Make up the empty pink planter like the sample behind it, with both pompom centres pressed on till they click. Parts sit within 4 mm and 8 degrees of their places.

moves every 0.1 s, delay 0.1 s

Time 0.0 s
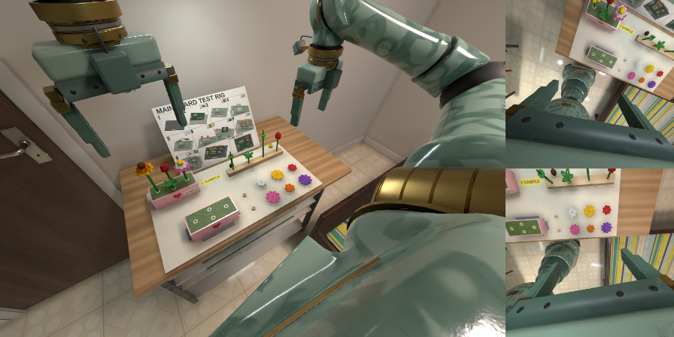C547 R537562361500600501575500566110e598532329 L457542310500600500575500566110e422493247

hold
B499498504
B497493513
B494486526
R501500500 B491479538
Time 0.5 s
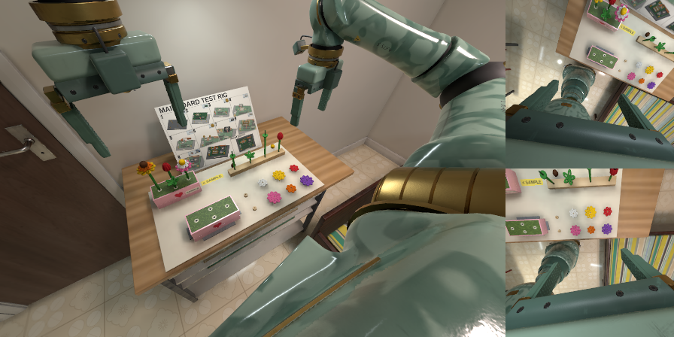C547 R537561361500600501575499566110e598532329 L457542310500600500575500566110e422493248

L502499500 B489474548
B488470555
B487466561
B487465564
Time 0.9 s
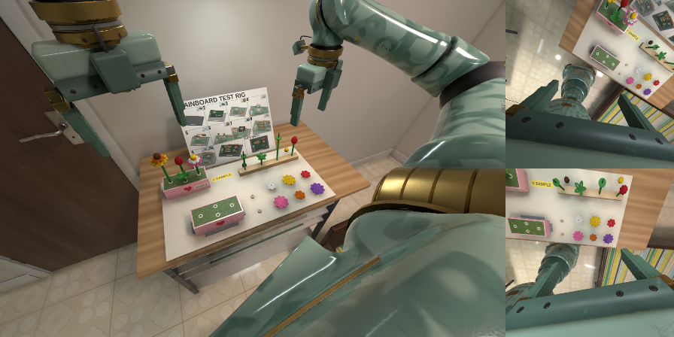C547 R537561361500600501575499566110e598532329 L457542310500600500575500566110e422493248

B487465563
B487467560
B488470555
B490475546
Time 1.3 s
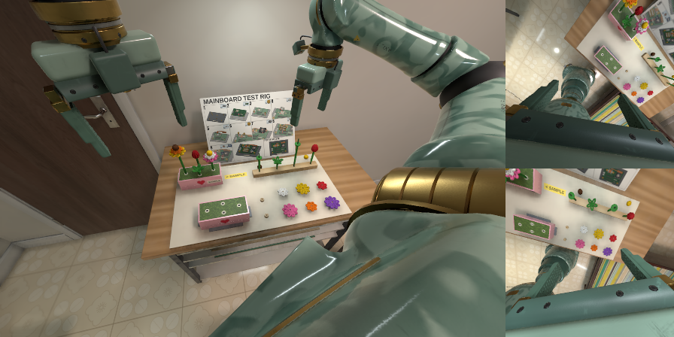C547 R537562361500600501575500566110e597532329 L457542310500600500575500566110e421493247

B492481535
B495487524
L499500499 B498494511
hold
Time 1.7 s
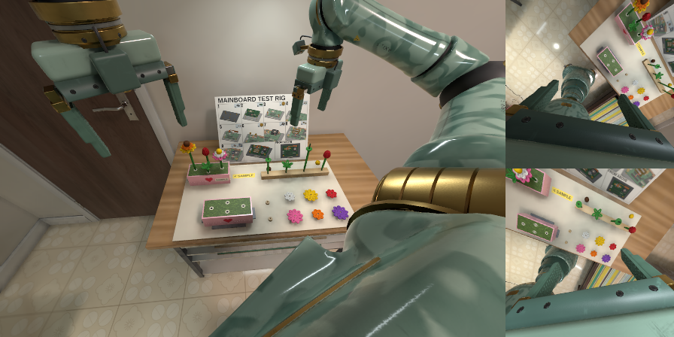C547 R537562361500600501575500566110e597532329 L457542310500600500575500566110e421493247

hold
R500499499
hold
hold
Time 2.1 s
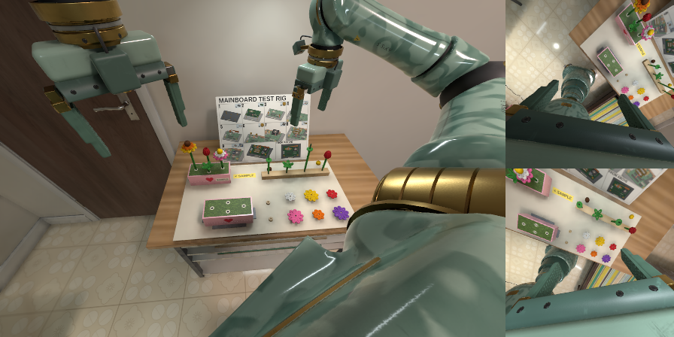C547 R537562361500600501575500566110e598532329 L457542310500600500575500566110e422493247

hold
hold
R499511506500497500460 L498500498
R499524514500495499460 L495500496
R499532520500494499469 L490500494
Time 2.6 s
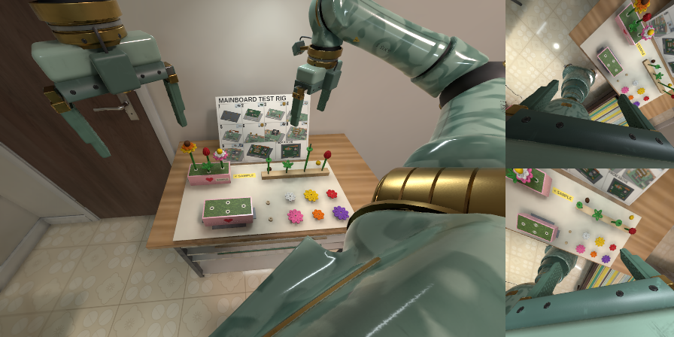C547 R537563362500600501574500567092e598532329 L457542310500600500575500566110e421493247

R498537522501494499500 L485499492
R498540522501494499500 L480499488
R498541522501494499500 L476499485
R498542520501493500500 L472500483
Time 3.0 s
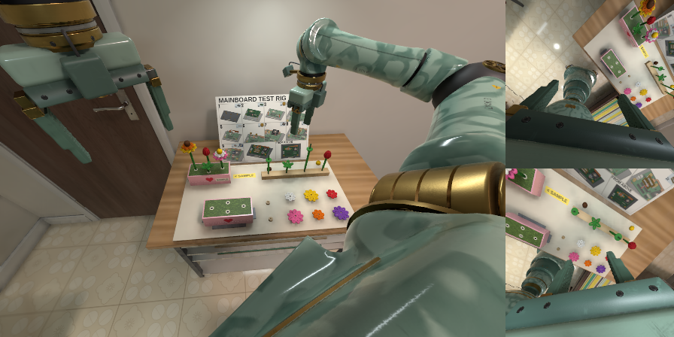C547 R536582372502600500567498574061e594533332 L449542306500600500575499566110e413493241

R499542518501493500500 L469500482
R499543516501494499500 L466499480
R499544513501494499500 L465499478
R499545510501494500500 L463500477
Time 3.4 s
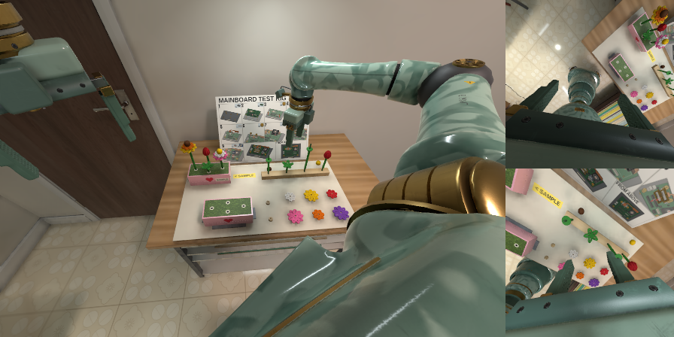C547 R535601380503600500559498580061e589534336 L435542298500600501575499566110e403493230

R500544507501494500500 L462500477
R500538504501494500500 L463499478
R500531502501496500500 L464499479
R500522501501498500500 L466499479
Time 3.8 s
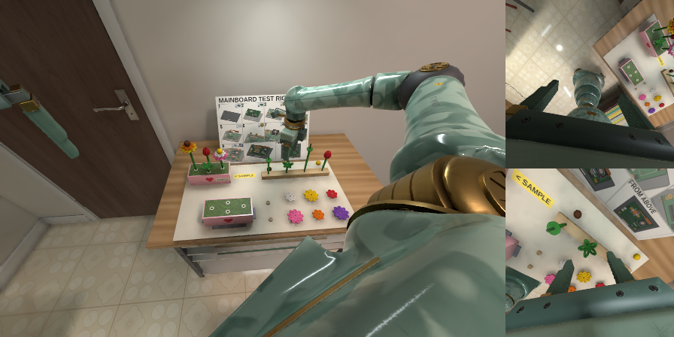C547 R535619383504600501552497585061e584537339 L419542288501600501576499566110e395494218

R501514500 L468500480
R501507499 L472499483
R500503499 L475499485
L479499487
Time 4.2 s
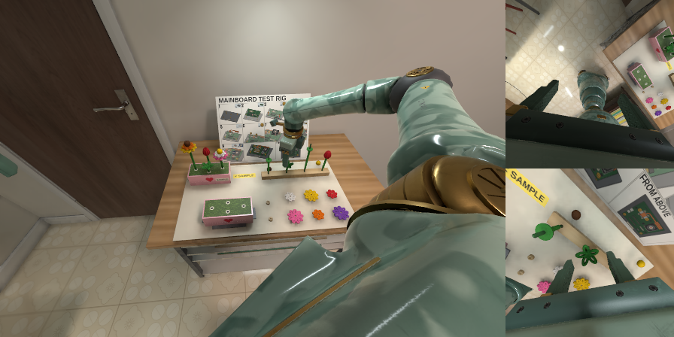C547 R535625383504600502551496586061e583538340 L407542281501600501576499565110e391495210

R500500500 L484500490
L489500493
L494500496
L497499498
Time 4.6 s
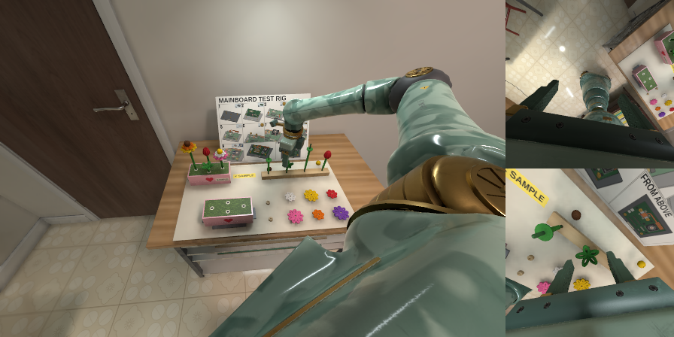C547 R535625383504600502551496586061e583538340 L399542276501600501575499566110e389496205

hold
hold
hold
R499506498
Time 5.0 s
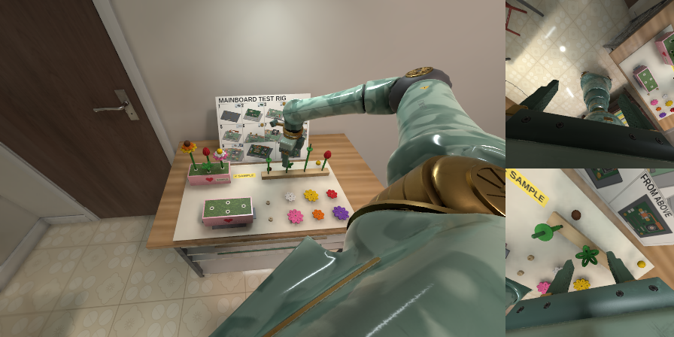C547 R535625383504600502551496586061e583538340 L398542276500600500575500566110e389496205

R499513497501501501500e500508500
R500516498e501511499
R501515499
R501509500
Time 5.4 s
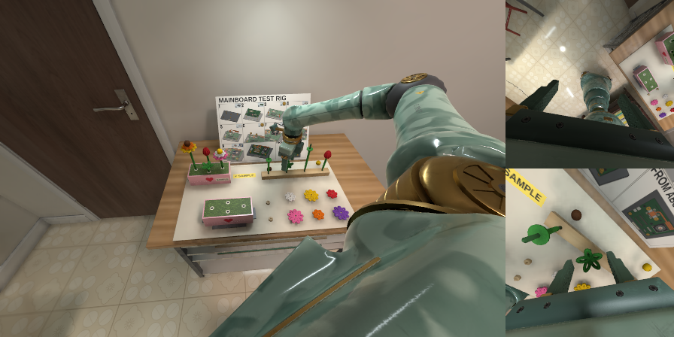C547 R534632382503600502552496585061e582541340 L398542276500600500575500566110e389496205

hold
hold
R500499499500500500480
hold
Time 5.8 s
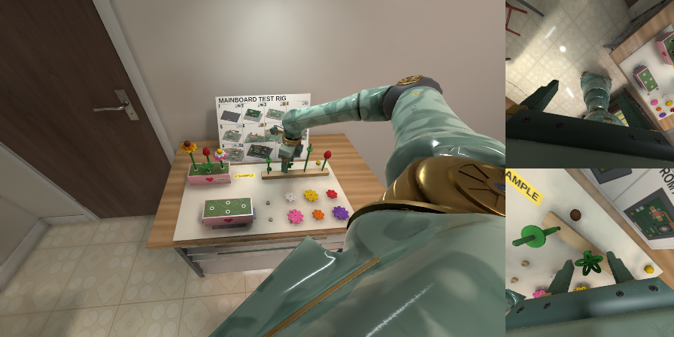C547 R534632382503600502552496585047e582542340 L398542276500600500575500566110e389496205

hold
hold
R500498500
R500490500
R498481498
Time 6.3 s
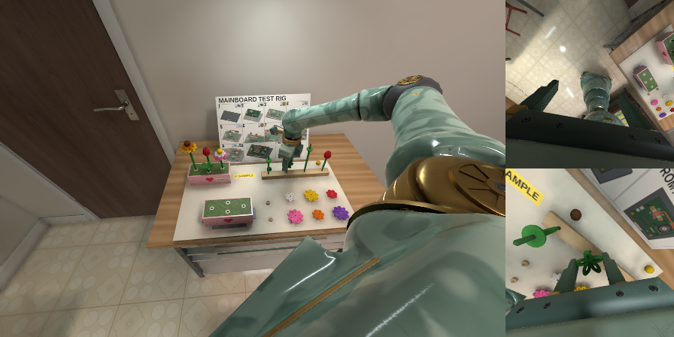C547 R534632382503600502552496585045e582541340 L398542276500600500575500566110e389496205

R492469493 L501500499
R484461486499500501500
R475466478
R467475471
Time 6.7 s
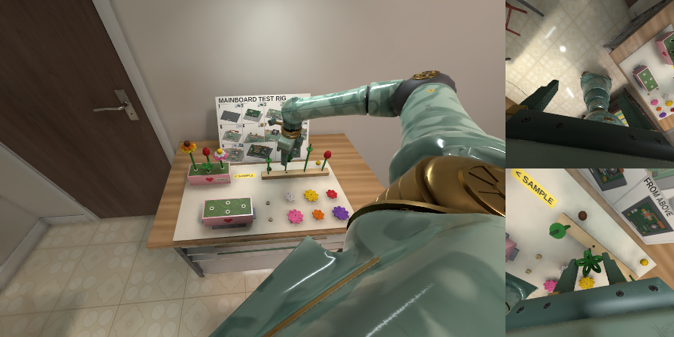C547 R530618378502600502552497585045e585538339 L399542276500600500575500566110e389496205

R462483467
R460487465e481491510
R461489465499500501500e479490510
R461490465e474491511
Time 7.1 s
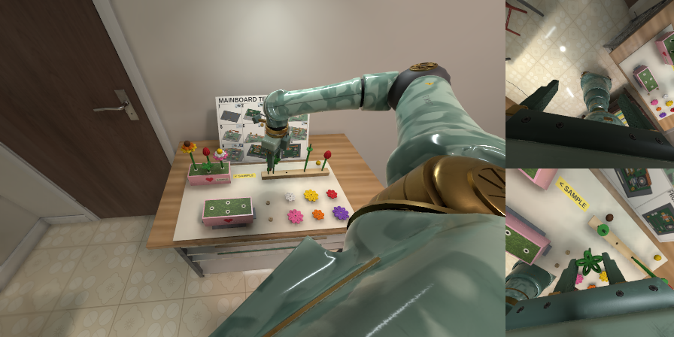C547 R513611364503600502552497585045e578534342 L399542276500600500575500566110e389496205

R460492465499499501500e471491511
R460494465499499501500e465492511
R460496465
R461498465499500501500
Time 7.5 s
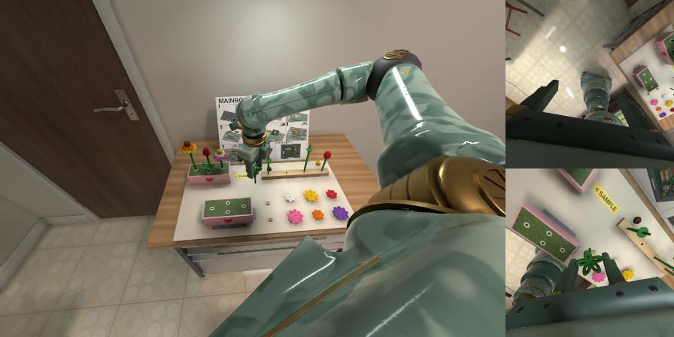C547 R498608350502600501551498586045e567532346 L399542276500600500575500566110e389496205

R460499465
R462502466
R471508474
R481513483
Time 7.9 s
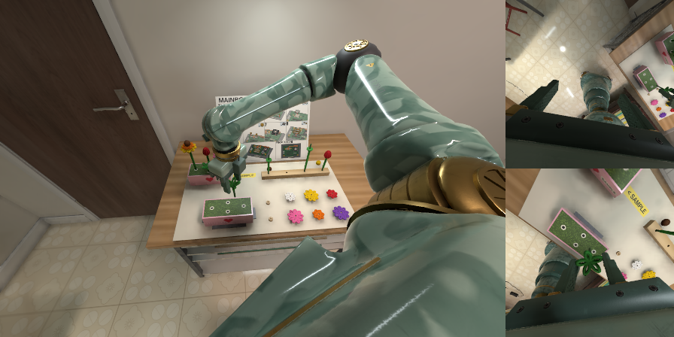C547 R480608333501600501551499586045e544529349 L399542276500600500575500566110e389496205

R491514492
R498512498 L501499500
R501508500500500501500
R501504500
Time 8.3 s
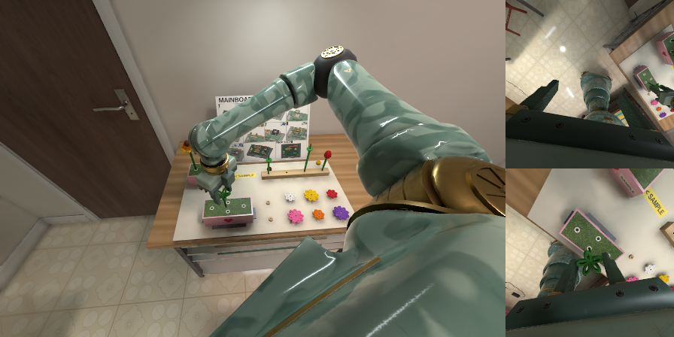C547 R476614330501600500551500586045e541533349 L399542276500600500575500566110e389496205

hold
hold
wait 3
R501501499
R502502498500500501500
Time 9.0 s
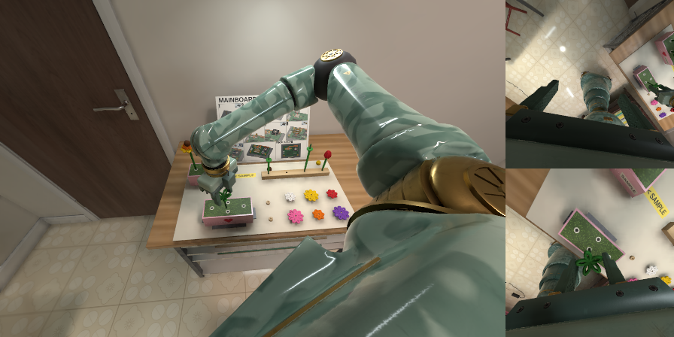C547 R476615330500600500551500586045e541533349 L399542276500600500575500566110e389496205

R502503497
R503503496500501501500
R503504496
R502504498
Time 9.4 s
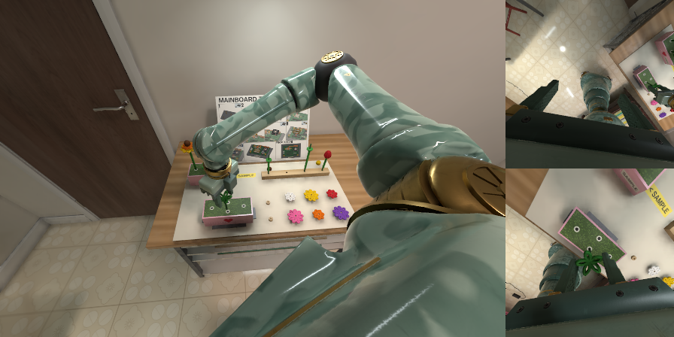C547 R477616329499600500552500585045e542534349 L399542276500600500575500566110e389496205

R501505499
R500505499
R500505499
R500505500
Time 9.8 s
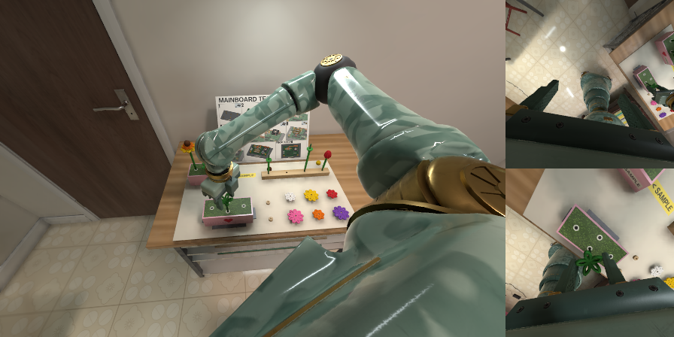C547 R477618328499600500552500585045e542535349 L399542276500600500575500566110e389496205

R500505500
R501505500
R501505499
R500505499
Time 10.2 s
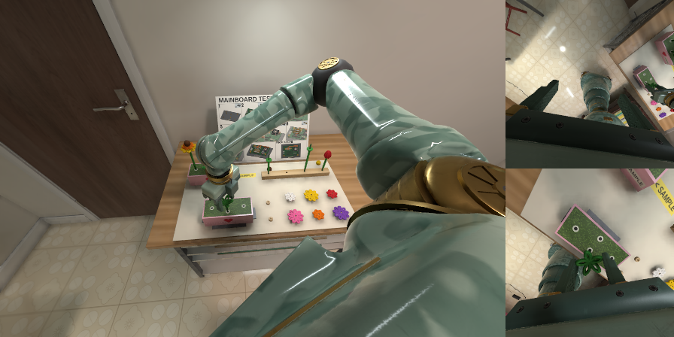C547 R477621329499600500552500585045e541537349 L399542276500600500575500566110e389496205

R500505500
R500506500
R500505500
R500505500
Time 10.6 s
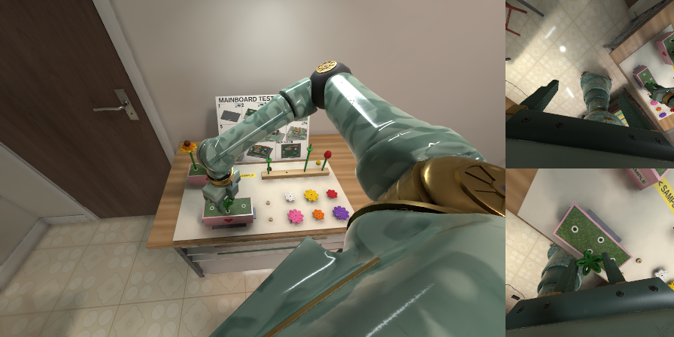C547 R477623328499600500552501585045e541538349 L399542276500600500575500566110e389496205

R501505500
R501505499
R500505499
R500504499
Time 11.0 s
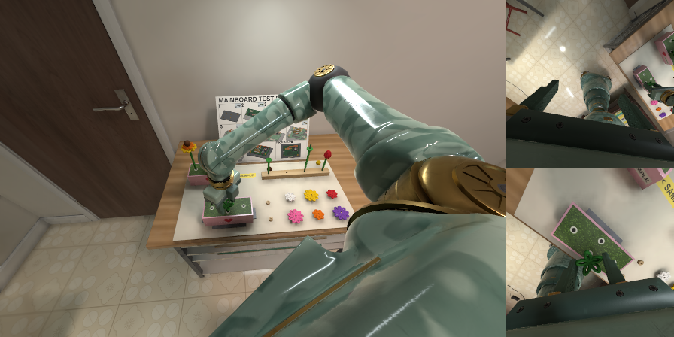C547 R477626328499600500552500585045e540540349 L399542276500600500575500566110e389496205

hold
hold
R500500500500500500513
hold
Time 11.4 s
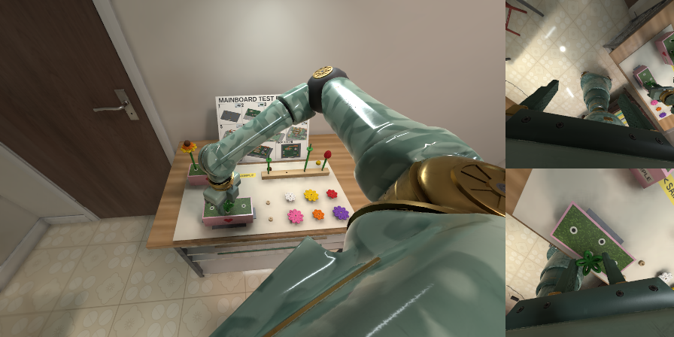C547 R477627328499600500552500585050e540540349 L399542276500600500575500566110e389496205

hold
hold
R501496499
R501485500
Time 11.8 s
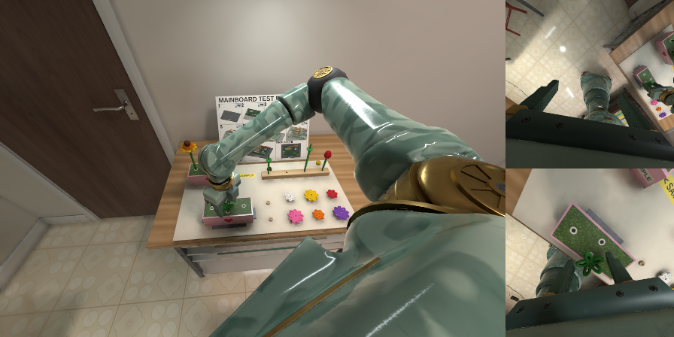C547 R477627328499600500552500585058e540540349 L399542276500600500575500566110e389496205

R506476500500499500511
R526479500500498500500
R545488500500498500500
R554497501500498500500
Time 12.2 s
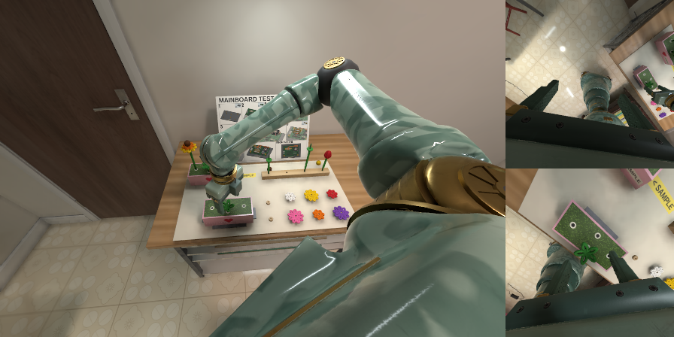C547 R482619329499600501551500586069e547536349 L399542276500600500575499566110e390496205

R555504501499497499500
R555509501499497499500
R554512501500498499500
R554514501500498499500
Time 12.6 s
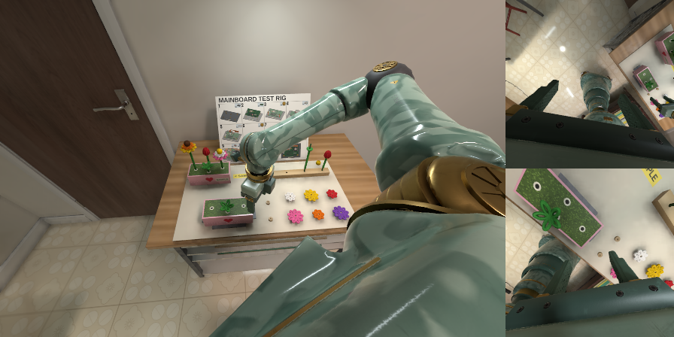C547 R508621330498600500547501588069e578539342 L399542276500600500575499566110e389496205

R553517501500497499500
R550522501500497499500
R545526500500498499500
R531526501500498499500
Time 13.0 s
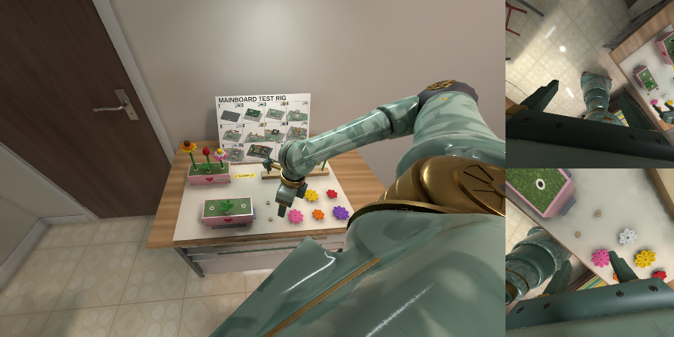C547 R531629331499600500544500590069e598542329 L399542276500600500575499566110e389496205

R517524500
R507519500
R502513500
R500507500
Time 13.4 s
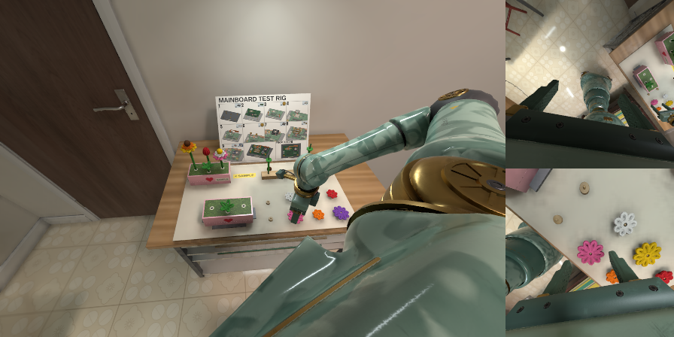C547 R537638331500600500542500591069e598543329 L399542276500600500575500566110e389496205

R500503500
hold
hold
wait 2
R500507500
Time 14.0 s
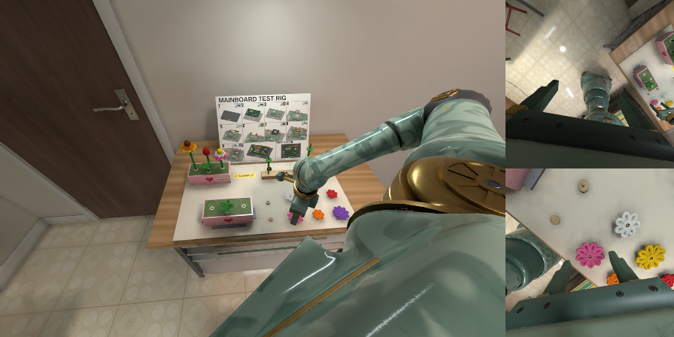C547 R537641331500600500543500590069e597544330 L399542276500600500575500566110e389496205

R500513501501500501500
R500512501
R500509500
R501505499e500505499
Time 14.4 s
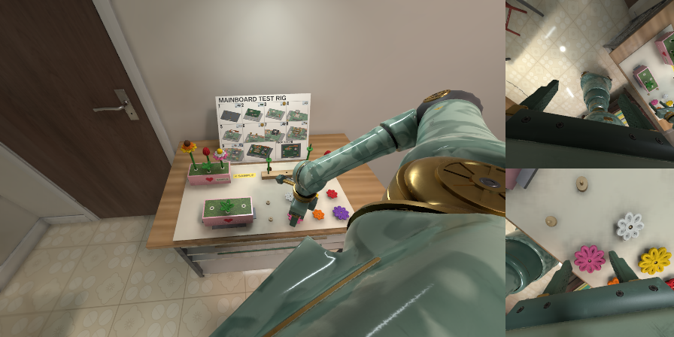C547 R537645331499600501543500590069e594545332 L399542276500600500575500566110e389496205

hold
hold
hold
R499500500500500500480
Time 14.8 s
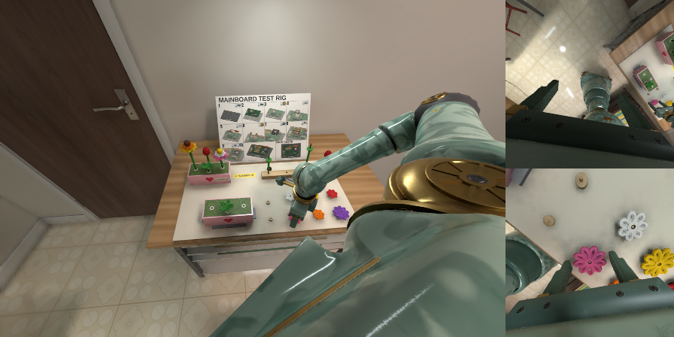C547 R537646331499600501543500590069e595546331 L399541276500600500575500566110e389496205

hold
hold
hold
R500498500
R500490500
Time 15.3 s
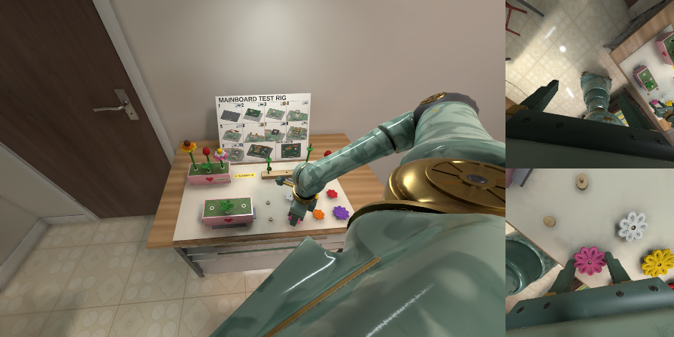C547 R537646331499600501543500590055e595546331 L399541276500600500575500566110e389496205

R500481502
R495470510
R490463519500500499500
R485463527
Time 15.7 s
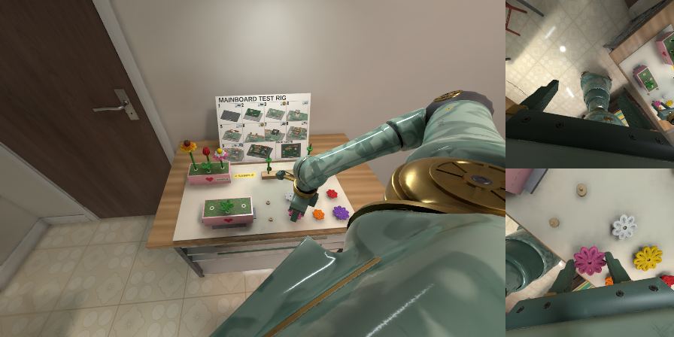C547 R536636334499600501543500590055e598543329 L399541276500600500575500566110e389496205

R482467534500500499500
R481470538500500498500
R480473539
R479475539500500499500
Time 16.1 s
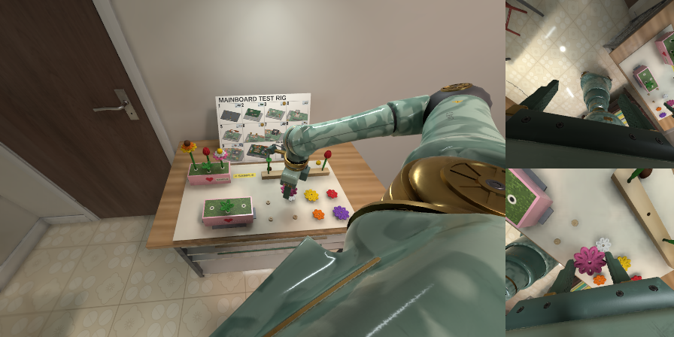C547 R528621349501600501543499590055e593541333 L399541276500600500575500566110e389496205

R480476540
R480477541500500499500
R479479541501500499500e470491517
R478482542501500499500
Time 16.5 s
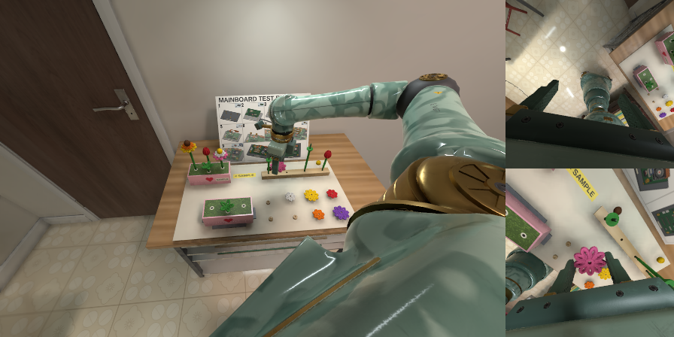C547 R519611367502600500543499591055e581539341 L399541276500600500575500566110e389495205

R479485542501500499500
R483495533501500499500
R488505523501500499500
R495511512
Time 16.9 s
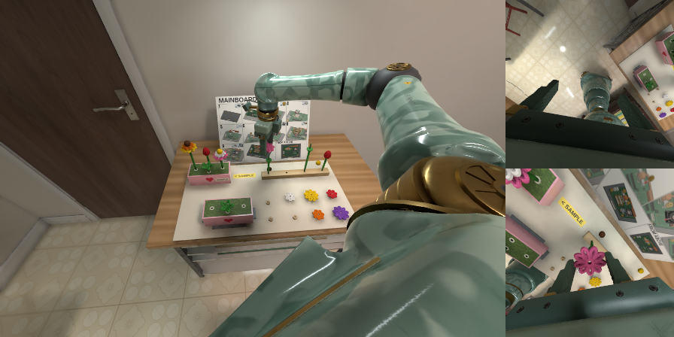C547 R510607383504600500542499591055e568538346 L399542276500600500575500566110e389496205

R500512503
R502508499
R501504499
hold
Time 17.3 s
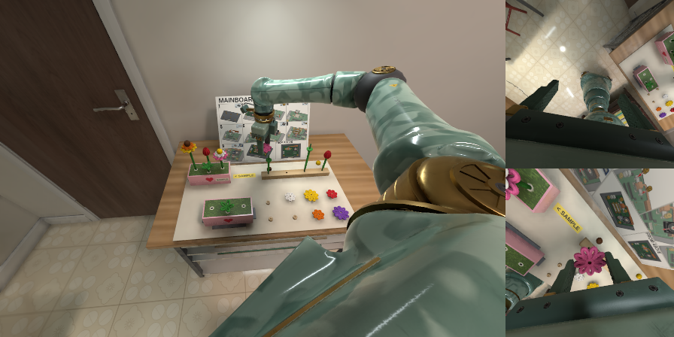C547 R509611385504600500542498591055e567540346 L399542276500600500575500566110e389496205

hold
hold
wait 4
R502500498
R504501497
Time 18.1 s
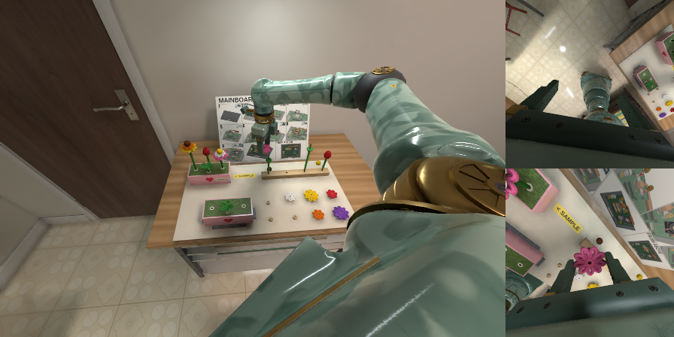C547 R510612384504600500542498591055e567540346 L399542276500600500575500566110e389496205

R504502496
R504502496
R504502496
R504502496
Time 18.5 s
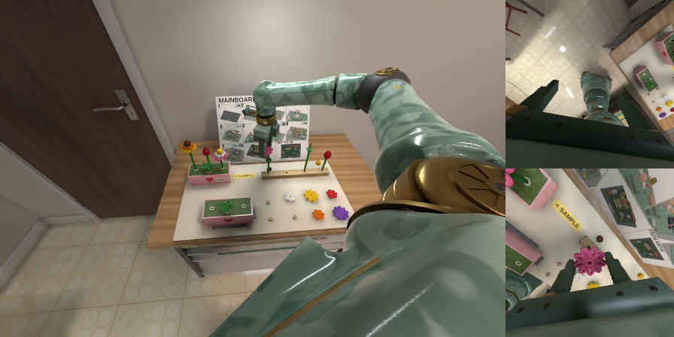C547 R511613383504600500542498591055e569540346 L399542276500600500575500566110e389496205

R504502496
R504502496
R504502496
R504502496500499501500
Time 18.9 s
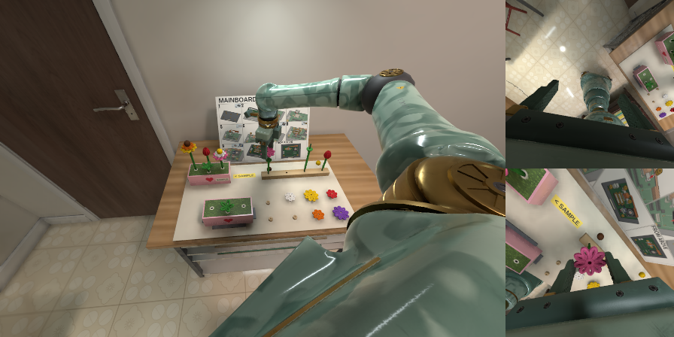C547 R513614381504600500542498591055e571540345 L399542276500600500575500566110e389496205

R504502497
R503503498
R501504499
R500505499
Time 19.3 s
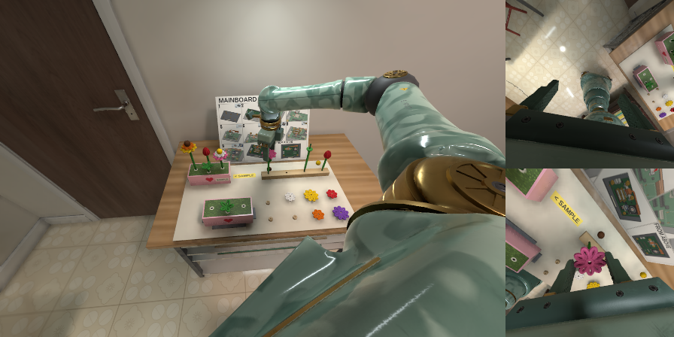C547 R514615381503600500542498591055e573541344 L399542276500600500575500566110e389496205

R500506499
R500505500
R501505500
R501505500
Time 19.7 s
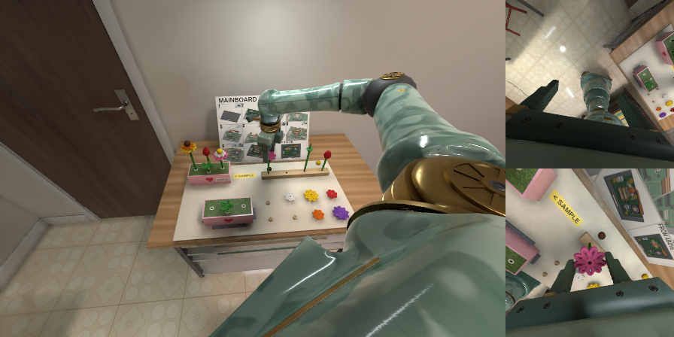C547 R514618381503600500542498591055e572542345 L399542276500600500575500566110e389496205

R500505500
R500505499
R501505499
R501505500
